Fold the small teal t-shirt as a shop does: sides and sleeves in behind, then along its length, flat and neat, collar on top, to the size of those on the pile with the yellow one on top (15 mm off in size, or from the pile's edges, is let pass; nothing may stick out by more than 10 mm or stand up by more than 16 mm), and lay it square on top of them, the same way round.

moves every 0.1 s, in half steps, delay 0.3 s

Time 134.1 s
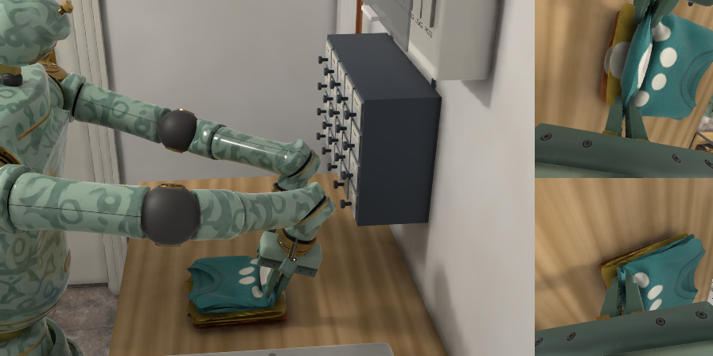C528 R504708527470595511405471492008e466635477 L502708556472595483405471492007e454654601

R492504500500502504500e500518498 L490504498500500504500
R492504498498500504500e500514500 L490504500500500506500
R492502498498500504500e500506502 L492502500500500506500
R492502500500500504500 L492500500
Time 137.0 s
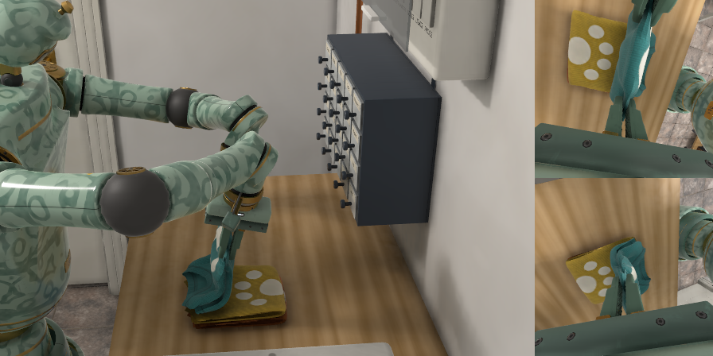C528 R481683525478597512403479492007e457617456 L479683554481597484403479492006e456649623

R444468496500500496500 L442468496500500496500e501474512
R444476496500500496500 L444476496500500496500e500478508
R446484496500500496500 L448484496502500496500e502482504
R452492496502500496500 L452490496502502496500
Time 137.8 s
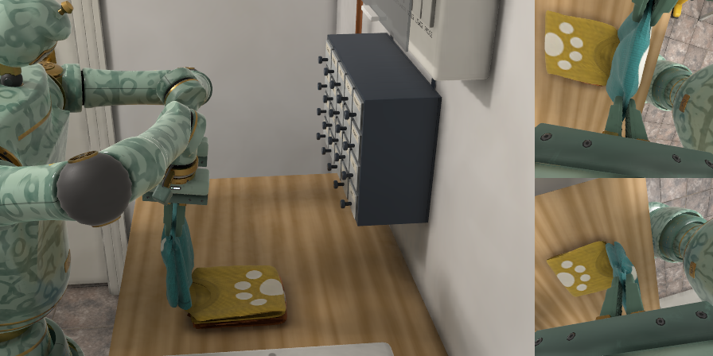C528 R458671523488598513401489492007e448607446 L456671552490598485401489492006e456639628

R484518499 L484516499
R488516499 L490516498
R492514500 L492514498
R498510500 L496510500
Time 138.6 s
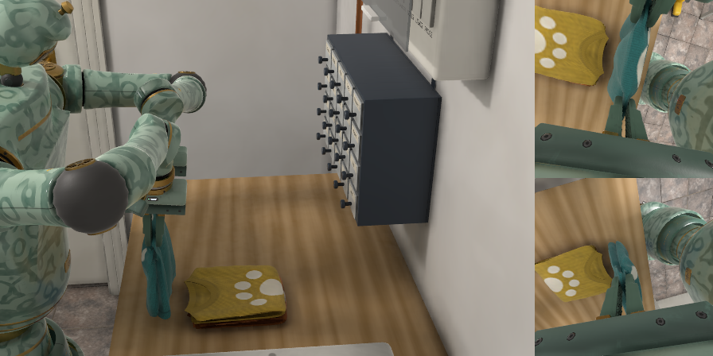C528 R450676523490599513401491492007e447609444 L448676551492599485401491492006e456642628

hold
hold
hold
hold
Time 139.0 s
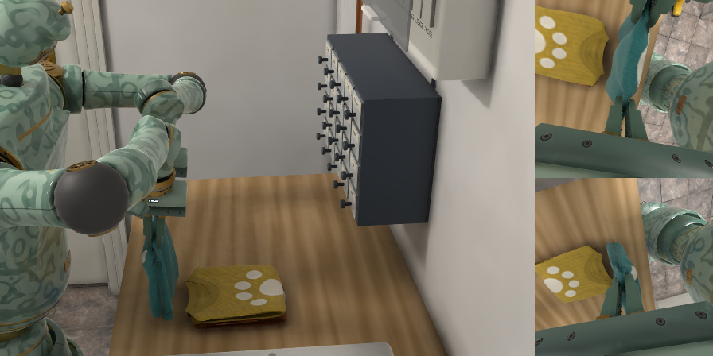C528 R450677523490599513401491492007e448610444 L448677551492599485401491492006e456643628

hold
R508500500 L508502500
R518502499500500502500 L518504501500500502500
R528504501500500506500 L528504501500500504500e498514498
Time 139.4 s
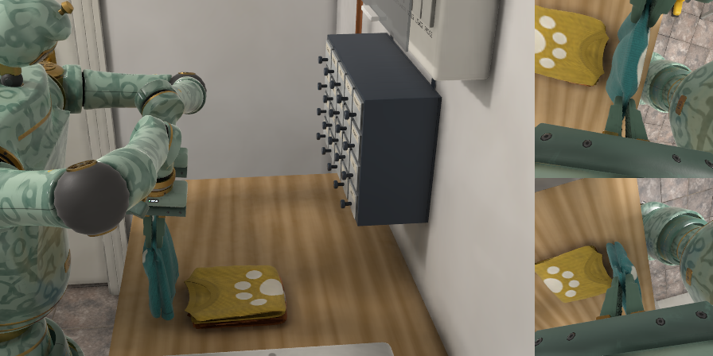C528 R450677523490599513401491492007e448610444 L448677551492599485401491492006e456643628

R534504503 L534502503500500504500
R538500502498500504500 L538500502500502504500
R538498502498500504500 L540498502498500504500
R540500502500500504500 L540500502498500504500
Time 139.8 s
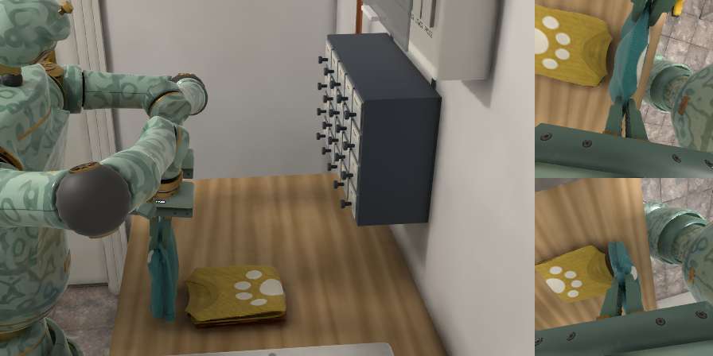C528 R454677523488598513401489492007e448611445 L452677551491598485401489492006e455644628

R542502502500500504500 L540502502500500504500
R540504502500500504500 L540504502500500504500
R538506502500500504500 L540504502500500504500
R538508504500500504500 L538508504500500504500e500512490
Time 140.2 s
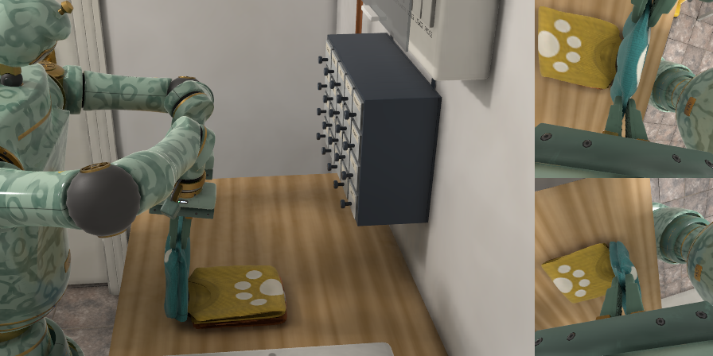C528 R464678524484598513401485492007e451612448 L461678552486598484401485492006e455645628

R538510504500500504500 L536510504500500504500
R534514503498500504500 L536514502
R534516503 L534516501498500502500
R532518501500500504500 L532518503498500504500
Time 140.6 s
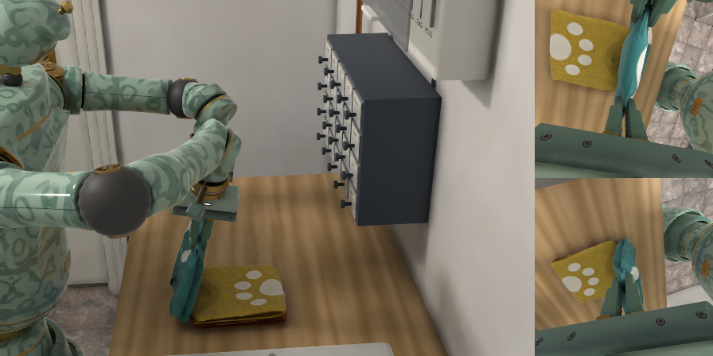C528 R471679524481597513402482492007e454614451 L469679553483597485402482492006e455646626

R532518503500500504500 L532520503500500504500
R530522503500502504500 L532520503500500504500
R530522503500502504500 L530522503500500504500
R530524501500500504500 L528522503500500504500
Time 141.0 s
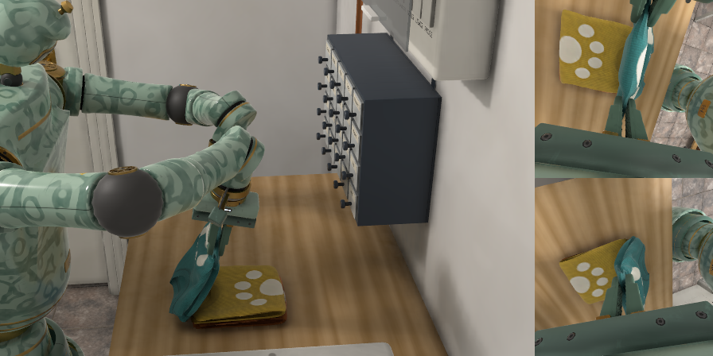C528 R479683525477597512403478492007e458618456 L477683553479597484403478492006e455649623

R530524501 L528524501
R528526503498500502500 L528526501498500502500
R526526503 L528526503
R526526503e509512520 L526526503
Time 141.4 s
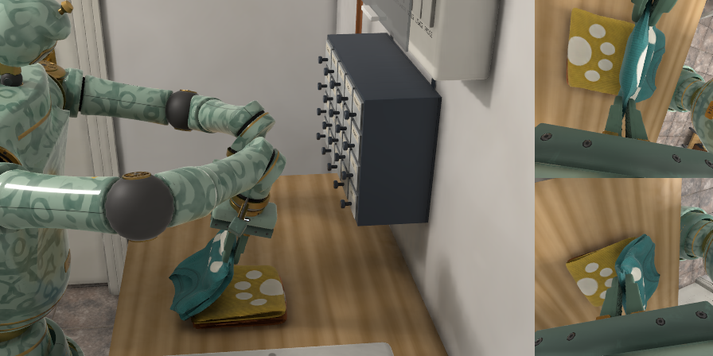C528 R485687525474596512404475492007e460621459 L483687554476596484403475492006e455650620

R524526501 L524526501
R522526501 L522526501
R522526501 L522526501
R518526501500500500500 L518526501
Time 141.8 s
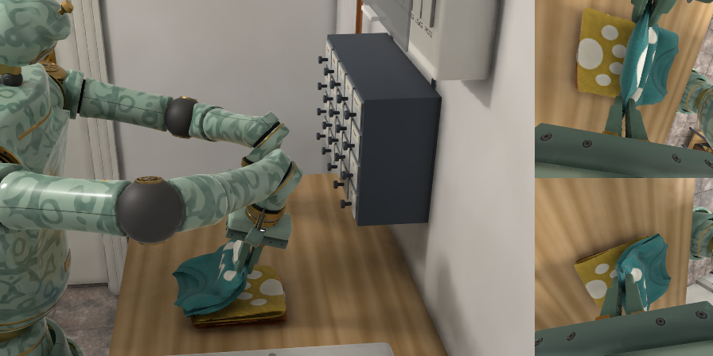C528 R491693526473596511404474492007e462625463 L489693554475595483404474492006e455653616

R516524501500500502500 L516524501500500502500
R514524501500500504500 L514522501500500504500
R512520501500500504500 L512520499500500504500
R508518500500500504500 L510518500500500504500
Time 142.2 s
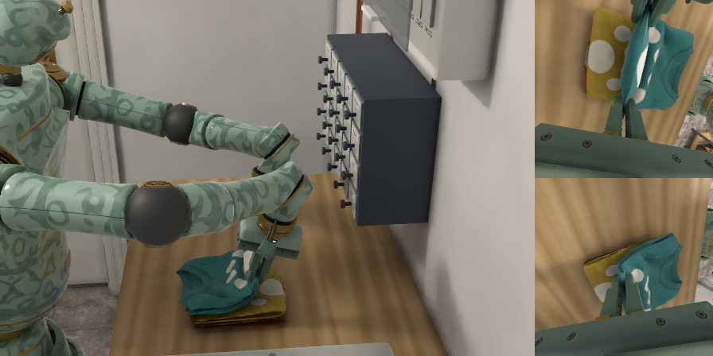C528 R496699526473596511404473492007e464629467 L494699555475595484404474493006e455656612

R506514500500500504500 L506514500500500504500
R504512500 L504512502
R504510500 L502508502
L500504502
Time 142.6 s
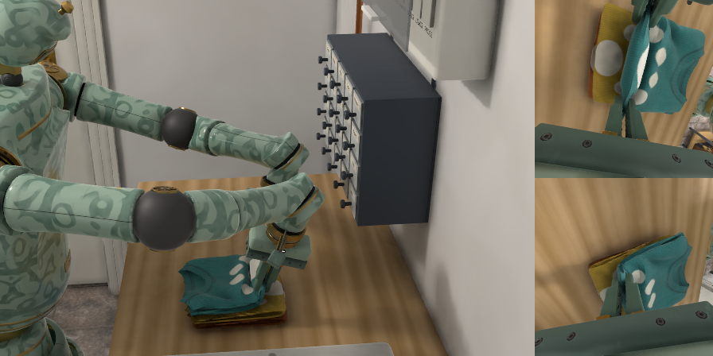C528 R499704527470595511405470492007e465633471 L497704555472595484405470492006e454656607

hold
hold
hold
R502504500 L504502500
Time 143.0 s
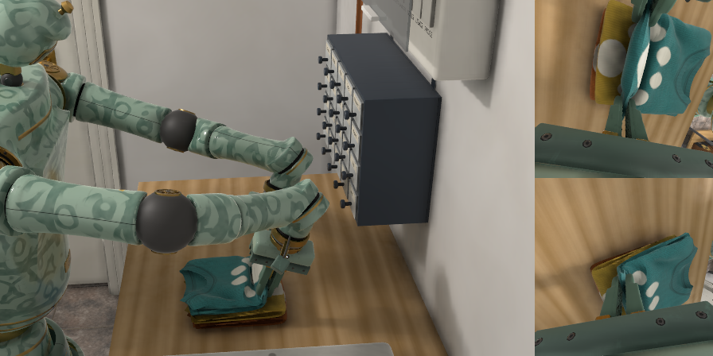C528 R500706527468594511405469492007e465635472 L497706555471594484405470492006e454656605

R504506502 L506506500
R506508502 L508508500
R506506500 L506506502
R504504500 L504504500
R500502500500500500508 L502502500500500500509
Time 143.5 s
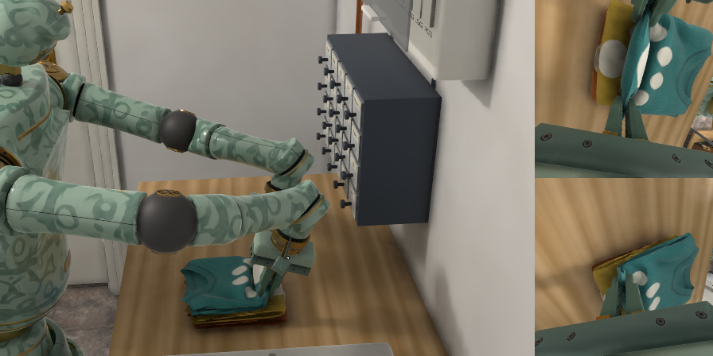C528 R500707527469594511405469492007e465635473 L498707555471594484405469492006e454656604

R500500500500500498500 L502498500500500498500
R502498500500502496509 L502496500500500496509
R504496502500502494500 L504496502500500496500
R506496502500500494509 L504498502500500496509
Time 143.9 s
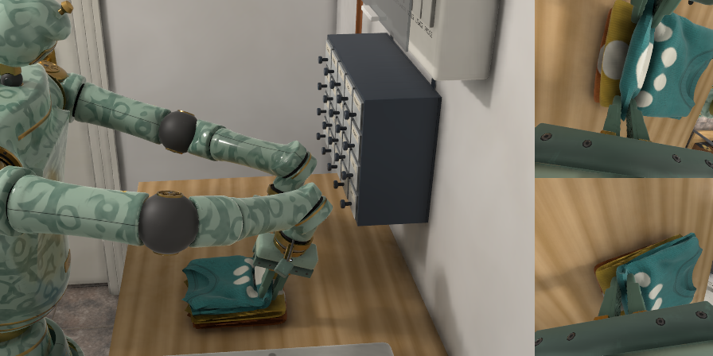C528 R501708527468594511405469492016e466637474 L499708555471594484405469492016e454656602

R508494500500500494500 L506496500500500494500
R508494500502500492509 L508494500500500490509
R508494500502500490500 L510494500502500490500
R510494502502500490507 L510494502502500490507
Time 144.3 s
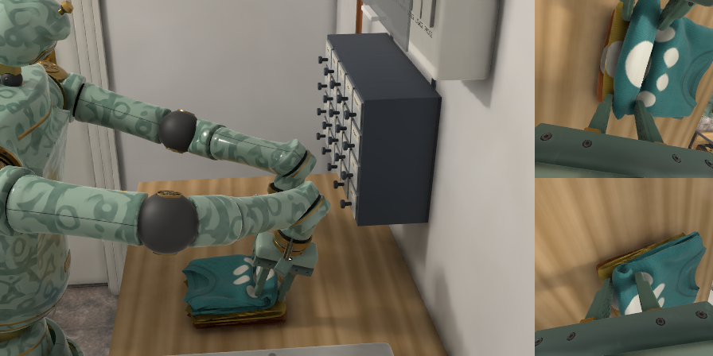C528 R502708527472595511404472493034e465636473 L500708555473595484404472492034e454656603

R512494501500500490500 L510494502502500490500
R510494502500500492500 L510494502500500492500
L506496500500500494500
R502498500500500498500
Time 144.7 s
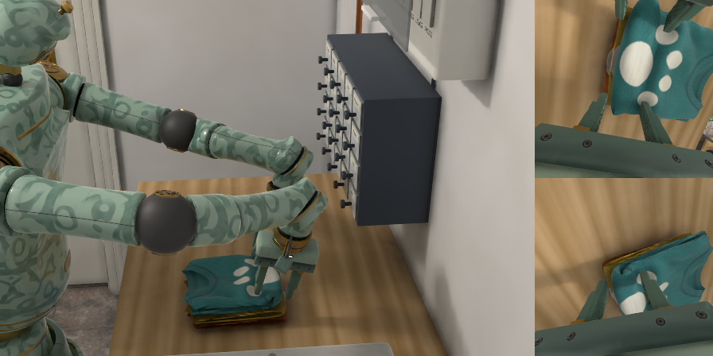C528 R505707527479597512402479492050e465635472 L503706555481597484402480492050e454656606

hold
hold
R498498500
R498496500500500498500 L498496500
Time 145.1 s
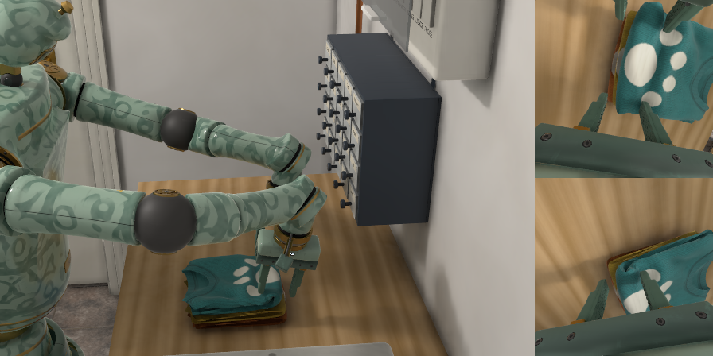C528 R506706527481597512402482492050e465634471 L504706555484598484402483492050e454656606

R498488498502500496500 L498490500500500496500
R496482498502500494500 L496482500500500494500
R492480498500500490500e495476482 L492480500502500492500e499508520
R488482499499500488497 L488482501502500490497e497512522
R484484499502500490500 L484486499499500488500
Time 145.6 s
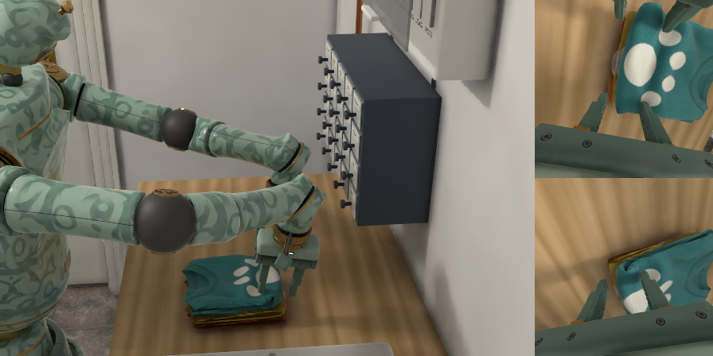C528 R506705527483598512402484492050e465634470 L504705555485598484402484492050e454656607

R482488499502500490500 L482488499499500488500
R478494497500500490500 L478494499502500490500
R476498497500500490500 L476498499502500492500
R476502497502500490500 L476502499500502492500
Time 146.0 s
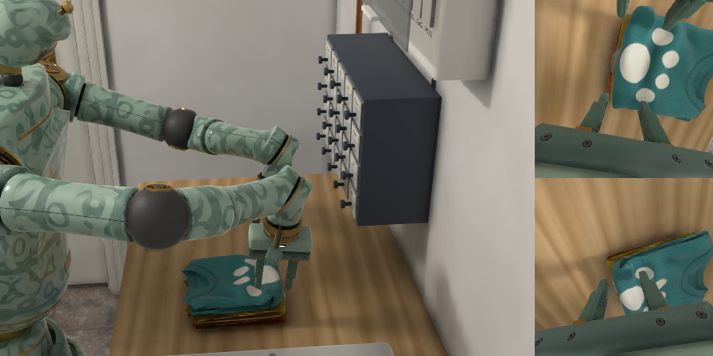C528 R504701527491599513401492492047e463629464 L501701555494599485401493492047e454659614

R480504499 L482504499500502494500
R488506501500500498500 L490508498
R498510500 L496510498
R500514500 L498512500500500500500
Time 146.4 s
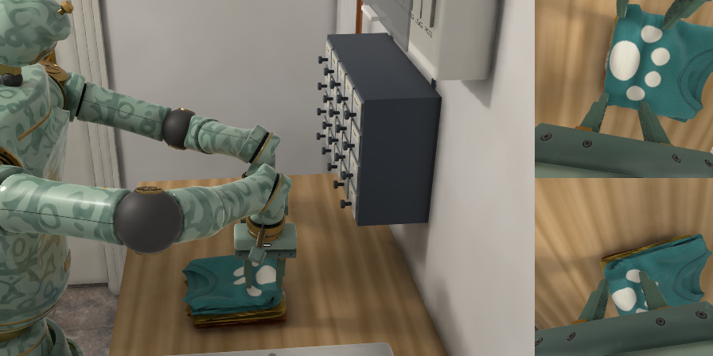C528 R499701526498599513400499492047e461628460 L497701555500599486400499492047e453661617

R500514500 L500512500
R498514500 L500514500
R498516498 L498516500
R498516498500500500497 L498516500
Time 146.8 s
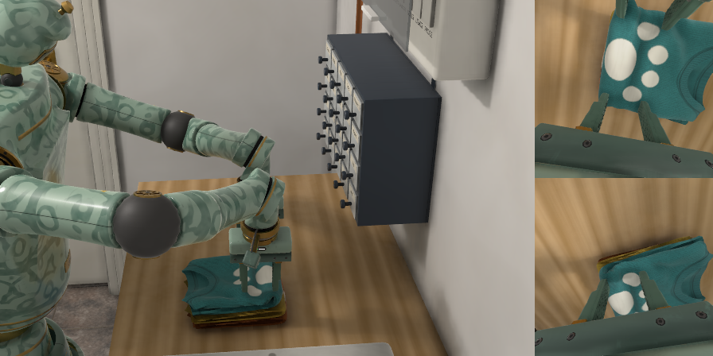C528 R498703526499599513400500492047e461629459 L496703555501599486400500492047e452662618

R500516500500500500509 L498516500500500500497
R500516500 L500514500500500500509
R498514500 L500514500
R498512500 L500512500
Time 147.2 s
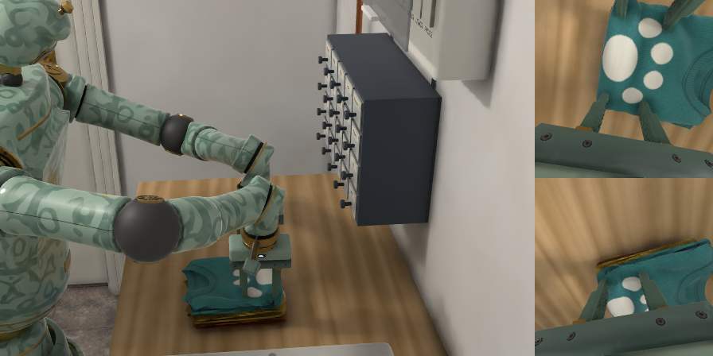C528 R498707526499599513400500492044e461631460 L496707555501599486400500492047e451664618

R498508500 L498510500
hold
R498504500
hold
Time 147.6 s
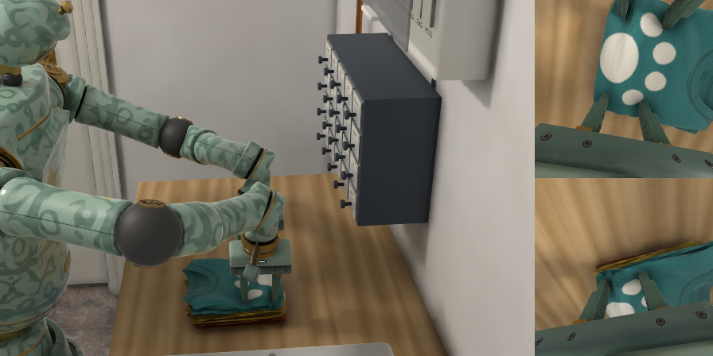C528 R498710526499599514400500492046e461633460 L496710555501599486400500492046e450666618

hold
R498502500 L500500500
R498492500502500500500 L500490500498500500500
R498482500504500500500 L500480500496500500500
R498474500506500500500 L498474500496500498500
R500472500506500502500 L498472500494500498500
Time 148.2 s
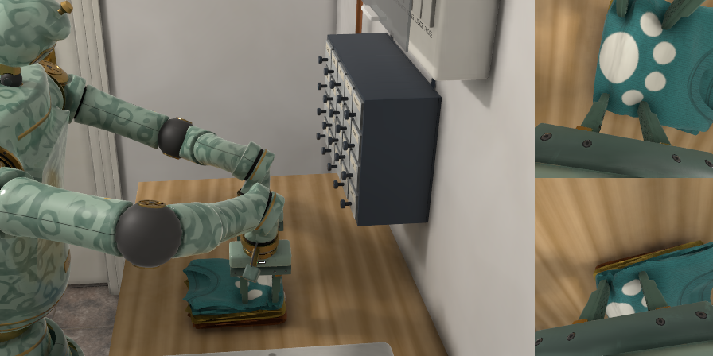C528 R498710526499599514400500492046e461633460 L496710555501599486400500492046e450666618

R500476502506500502500 L500476498492500500500
R500482506510500502500 L502482496490500500500
R500484508514500501500 L502484492488500499500
R500486510516500501500 L499484488486500499500
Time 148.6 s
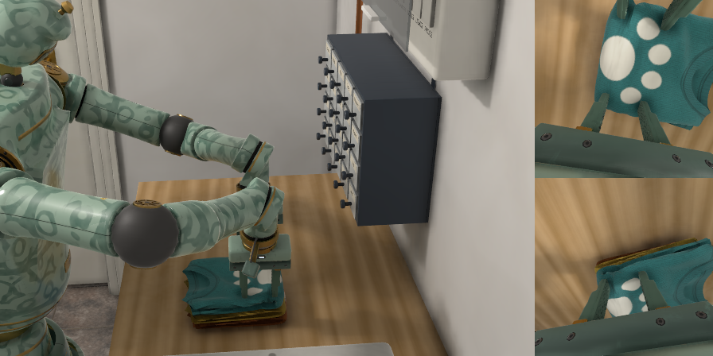C528 R498706526499599517400500492046e460631458 L496706555502598483400500492046e451665620

R499488516516500499500 L499488486484500499500
R499492518516500501500 L501492482482500499500
R499496520516500501500 L501498480482500499500
R499500522516500501500 L503500480484500499500
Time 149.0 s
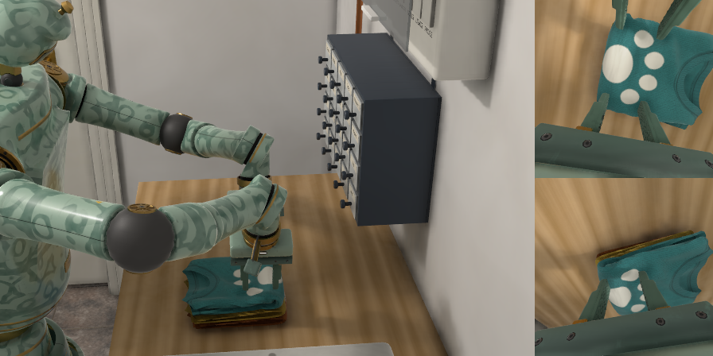C528 R498702527498597526400500492046e459632455 L497702553502597474400500492046e451665621

R499504520514500499500 L501504480486500499500
R499506516512500499500e500510500 L501504482488500499500
R498506510 L500508490
R500508504 L498510496
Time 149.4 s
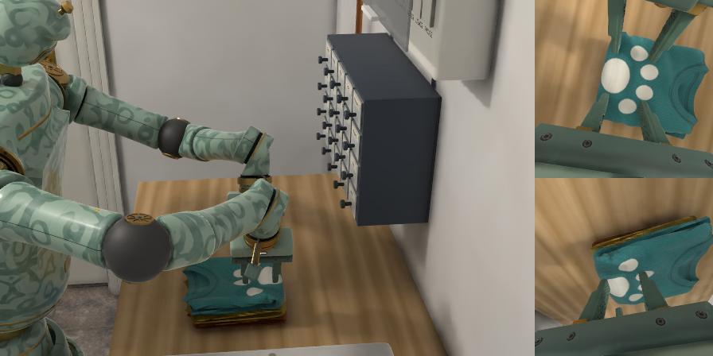C528 R498701532497593537400500492046e458635453 L497701549503593463400500492046e449668622

R498512500 L498512500
R498514500 L498514500
R498516500 L498516500
R500518500 L498516500
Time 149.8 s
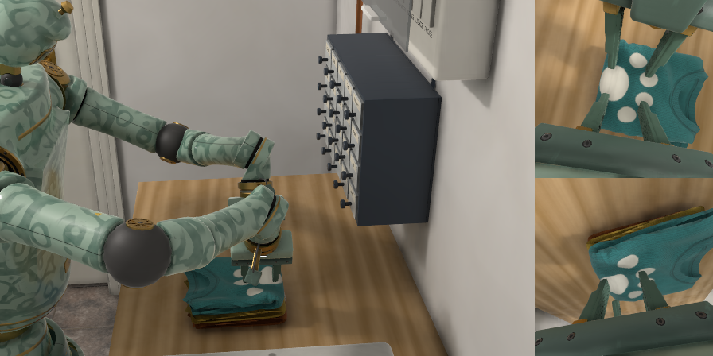C528 R498703534497591542400500492046e458636453 L498703547504591458400500492046e448671621

R500516500 L500516500
R498514500 L500514500
R498514500 L500512500
R498512500 L498510500
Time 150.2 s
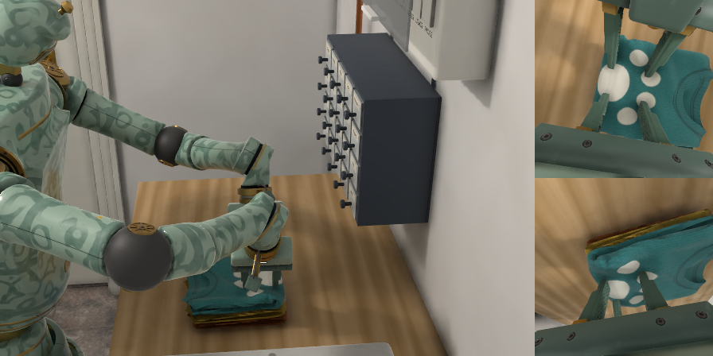C528 R498707534497591542400500492046e458639454 L497707547504591458400500492046e447673621

L498508500
hold
hold
L500502500
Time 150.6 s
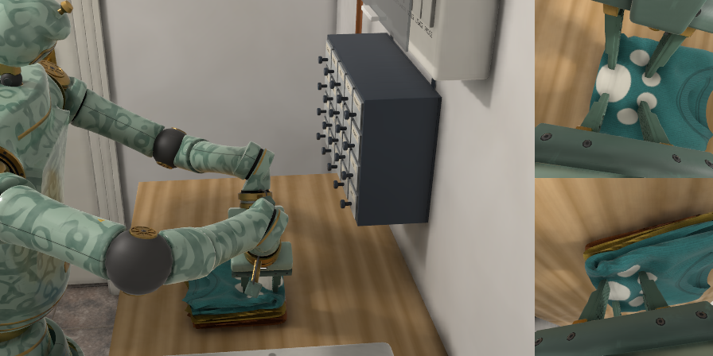C528 R498709534497591542400500492046e458640454 L497709547504591458400500492046e446674620

R500502498 L500500500
R500492498 L500490500
R500478498 L500476502
R500468498 L498468502
R498466496500500500497 L498466502500500500497
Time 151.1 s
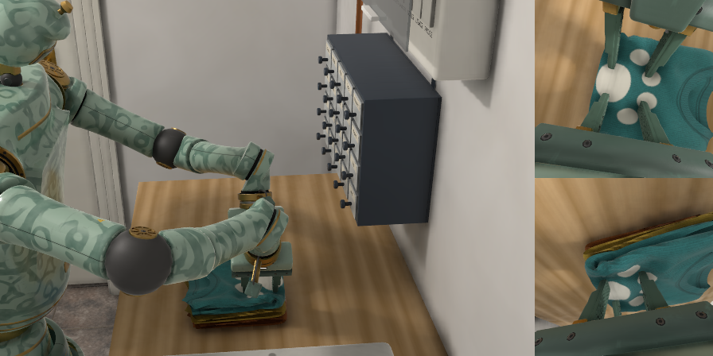C528 R498709534497591542400500492046e458640454 L497709547504591458400500492046e446674620

R494470492 L492472506
R488476489496500500500 L486478511504500500500
R481480483494500500500 L479480517506500500500
R477480479494500500494 L473480519506500502494e499496520
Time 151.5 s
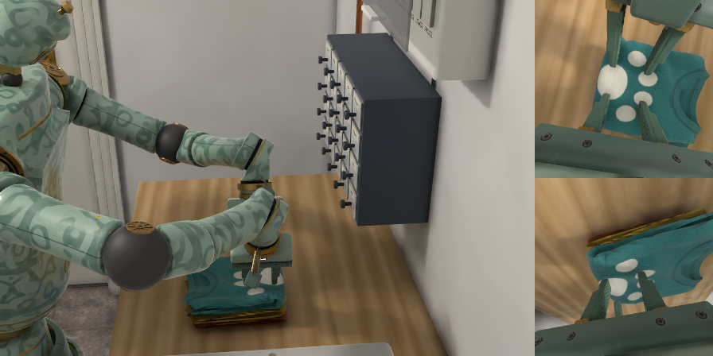C528 R498703533497591542400500492043e458637453 L497703548504591458400500492043e447671621

R473482473494500500500 L467482523506500502500
R469484469492498498496 L463484528508500502496
R463488466492498498500e479478471 L459488532508500502500
R460492464492500500496e477480469 L455494532508500502496
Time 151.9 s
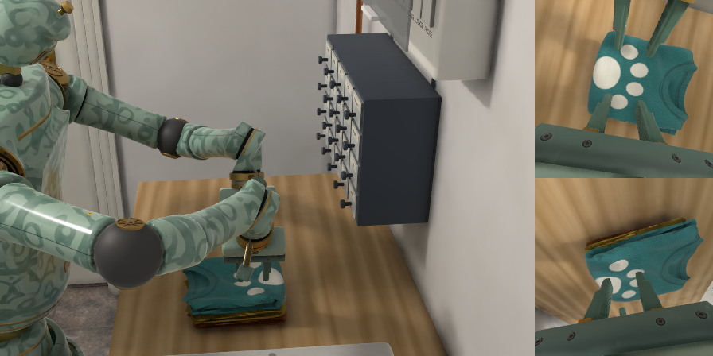C528 R494699529497592538400500493037e456634450 L493699551503592461400500492037e448669625

R460498462492500500500e477486471 L453500534508500502500
R460504462492500500496 L453504534508500502496
R460508464492500500500 L455508534508502502500
R463510466490500500497 L457510530508502502496
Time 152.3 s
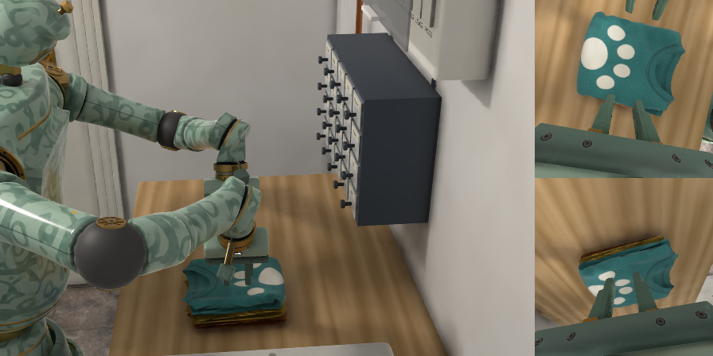C528 R487697522498594533400501492029e451630443 L484697558503594467400501492029e446668633

R467514471490500500500 L463514526508500502500
R471516477492500500496 L469516521508500502497
R477518481494500500500 L475518517508500502500
R481518485494500500500 L480518511508500502500
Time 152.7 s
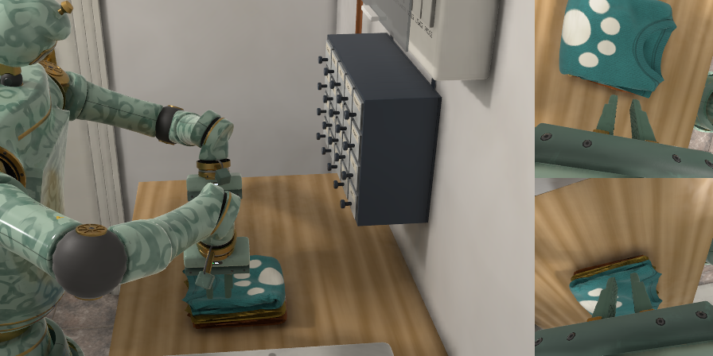C528 R478699514498596526400500492022e446629437 L474699565503596473400501492021e443668642

R486516491494500500500 L486516507
R490514494494500500500 L490514504504500500500
L494508502
L498502500502500500497
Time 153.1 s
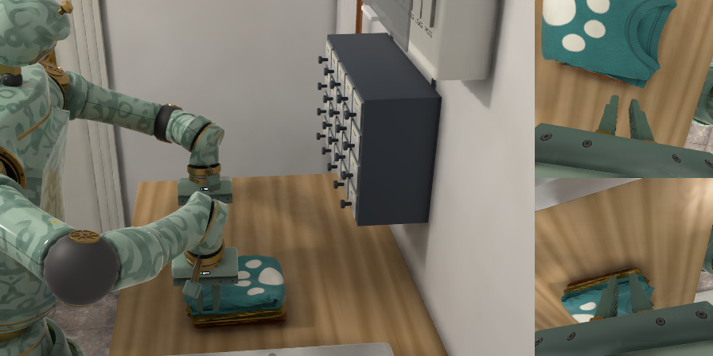C528 R475703510498597523400500492018e444630435 L470703567502597477400500492018e442668643

L498498500500500500497
L498498500500500500497
hold
L500500500
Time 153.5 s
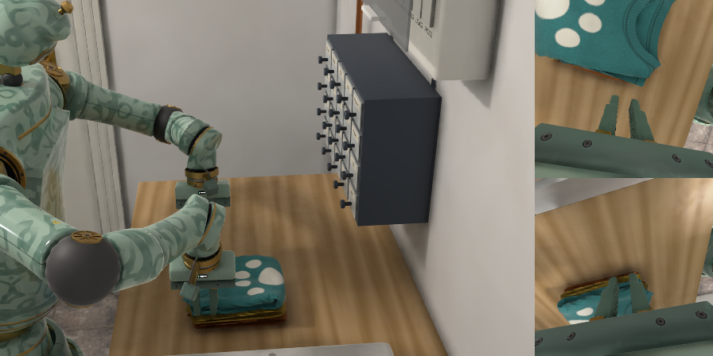C528 R474704510498598521400500492018e444630435 L469704568502598479400500492015e442669644

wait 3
R498508500496500500500 L498506500504500500500
R496516500492500498500 L496514498508500500503
R494520500490500498500 L494520498510500502500
R494520502488500499500 L494522498512500501500e505506482
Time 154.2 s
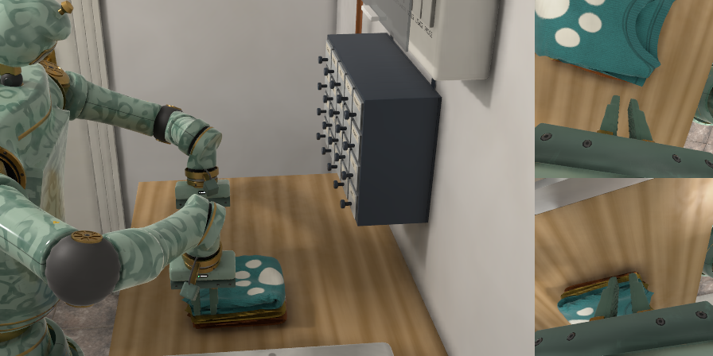C528 R474704510498598521400500492018e444630435 L469704568502598479400500492015e442668644

R494520504486500499500 L494522496514500499500
R496520504486500499500 L494518494514500499500
R496516504488500499500 L496514494514500501500
R498510504488498499500 L498510492512500501500
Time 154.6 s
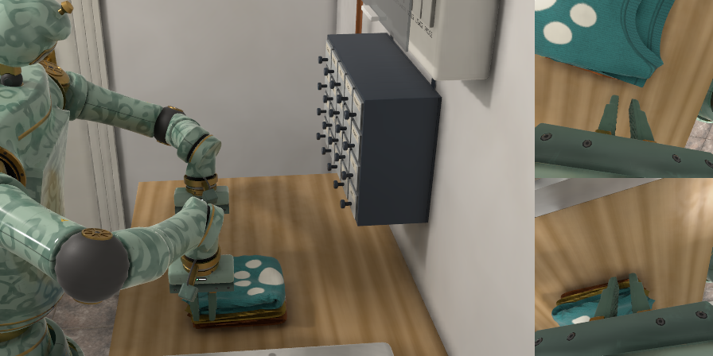C528 R473708510499599514400500492018e447631438 L468708567501599486400500492018e443669641

R498506506488500499500 L498508494510500500500
R498504506490500500500 L498504494508500500500
R498502506 L500502492506500500500
R498500506 L500500490
